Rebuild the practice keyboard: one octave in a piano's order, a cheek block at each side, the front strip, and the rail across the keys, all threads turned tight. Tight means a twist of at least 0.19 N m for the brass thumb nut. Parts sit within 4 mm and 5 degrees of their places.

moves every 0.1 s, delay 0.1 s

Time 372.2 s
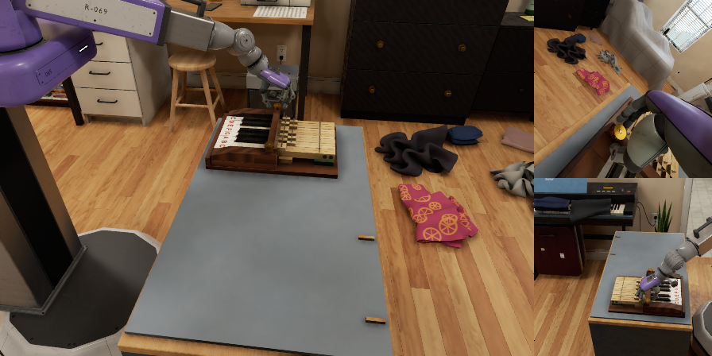C538 R508640525499600499599501517036t514523621i525574622m507573623r492529569l482530562e460580507

R500498499501474499500t501500501r499502506
R500499499501485500500r500501503l500501505
Rr500501502
Rl500501502
Rl500501502
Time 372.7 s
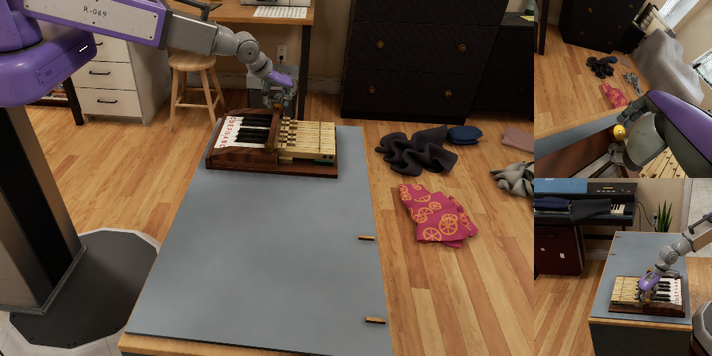C538 R508640524500600500588500547036t515522622i524573622m506573623r491531578l482532569e463580499

Rt500502500i500501501m500499501
R500499500t500505500i500498501m500496501
Rt500505500i500496500m500495500
R500499500500501500500t500505500i500493500m500494500
Rt500504500i500493500m500494500
Rt500504500i500494500m500494500
Rt500504500i500493499m500494500
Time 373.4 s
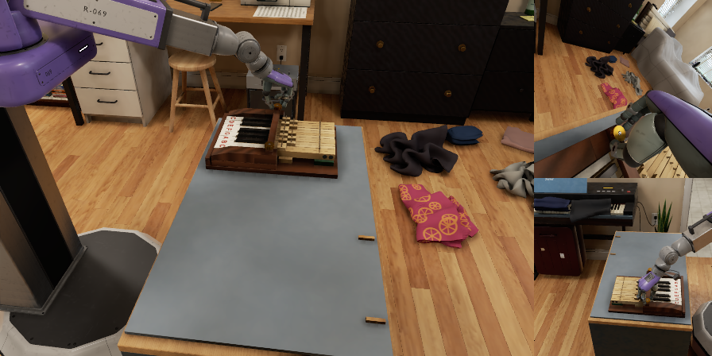C538 R508640525500600500589500546023t515529622i524567623m506566623r491532578l482532570e464580499

R499499500500501500500t500500499i500493499
Rt500505498i499496499m500496498
R499499499500501500500t502518493i498492498m500491495r500499497l501500498
Rt504529487i497486496m499485492r500499496l501499496
R499499499t505532485i497483495m499483492r500499496l502499496
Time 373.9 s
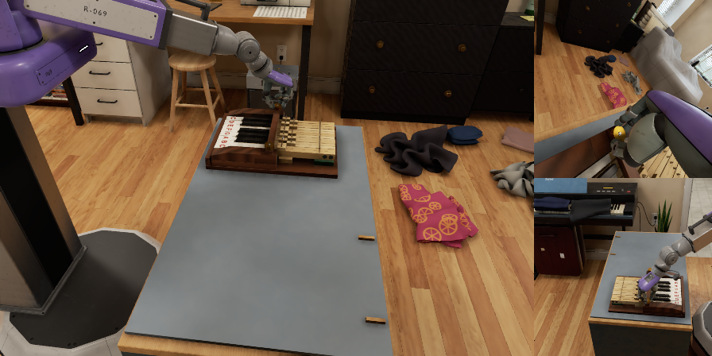C538 R508640525500600500589500545017t515530622i524563623m506563623r491531578l482532570e463580499

R499499499500501500500r500499496l502499496
Rt505530486i498483495r500499496l501499496
R499499499500502500500r500499496l501499496
R499499499500507500500r500499496l501499496
R499499499500514500500r500499496l501500497
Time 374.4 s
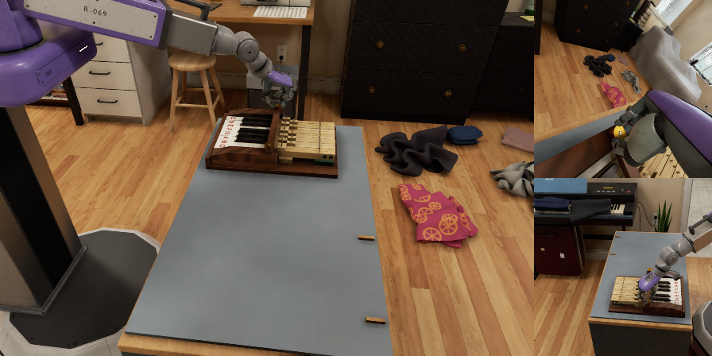C538 R508640525500600500590500544015t514532621i524562623m506562623r492530572l483530562e463581500

R500499499500517500500t506530486r500499496l500500498
R500499499500518500500r500499496l500500498
R499499499500518500500
R499499499500518500500t510530485m499482491r500500496l500501499
R499499499500519500500
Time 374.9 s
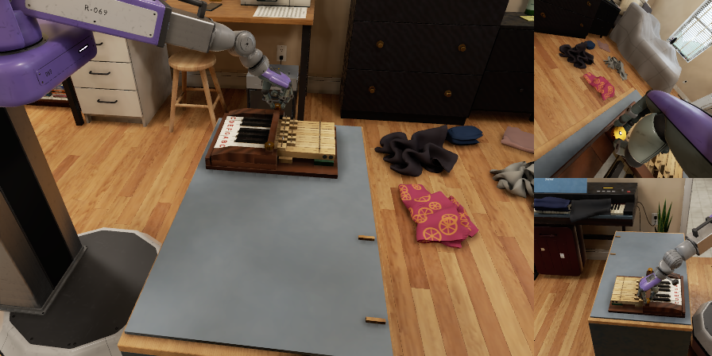C538 R508640525500600500599500517015t510532621i525561623m507563623r492528567l483530558e460581505

R500499499500519500500
R500498499500518500500t513530485r500500497l501500500
R499498499500518500500
R499499499500514500500
R499499499500510500500t515530485m496480490
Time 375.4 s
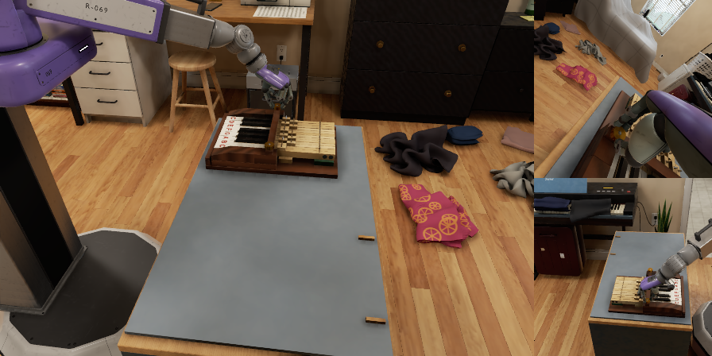C538 R508640525500600501599500484015t510532621i525561623m509564623r492528564l483531556e460581513

R499498499500507500500
R500499499500507500500t516531485
R500499500500506500500i495483495m501484493
R500498500500506500500t514531484m502487494
R500499499500507500500t507529485
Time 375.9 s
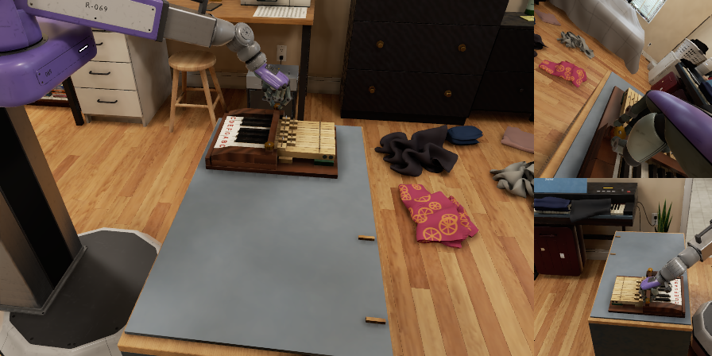C538 R508640525501600500596500471012t518533621i525561623m503560622r492528564l483531556e460581516

R500499499500507500500
R499499499500506500500
R499499499500506500500
R499499499500507500500t506530485m500485493
R499499499500507500500
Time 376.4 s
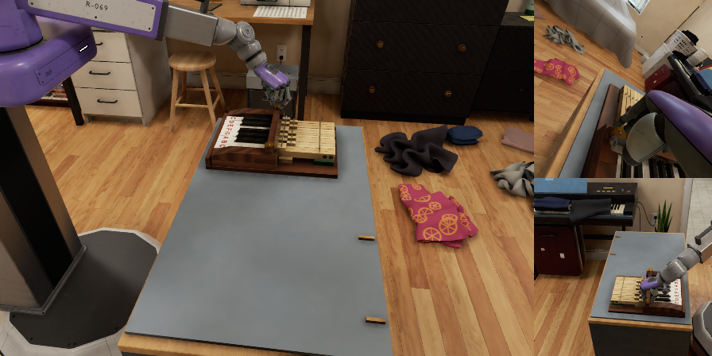C538 R508640525501600500592499461014t517532621i524561623m505561623r492528564l483531556e461581519

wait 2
Rt506524489i498487496m501487494l500500501
Rt502510497i499495499m501495498r500500499l500500501
Rt500499500i499500500m500501500r500500501l501500500
Ri499501500r500500501l501500500
Rt501500500i499501500r500500499
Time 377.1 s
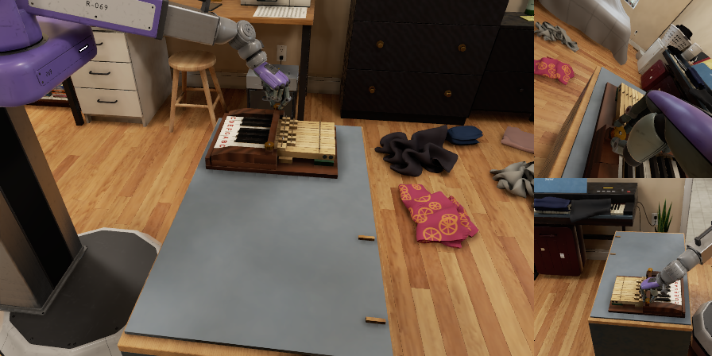C538 R508640525501600500590499456016t515531622i525561623m504563623r492528564l483531556e461581521

Rt501500500i499501500m500501500r500500499
Rt501498499i499502500m500503499
Rt500494500i499507500m500507500r500500503l500500502
Rt500492500i500511499m501509500r499501506l499500508
Rt500494500i500509499m502506500r499500506l499500507
Rt500498500i500503500m502502500r499502508l499501509
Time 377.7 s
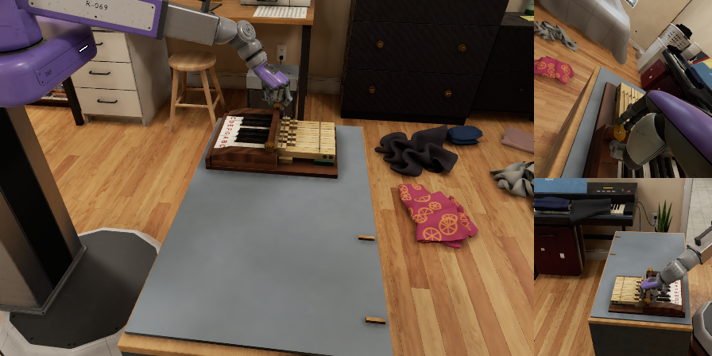C538 R508640525501600500590499456030t515525622i523570623m504570623r492528568l483530559e461581520

Ri500499500
Rr500502505l500501505
hold
Rl500501502
Rl500501502
Rl500501502
R500498499t500497500i500502500m500503500
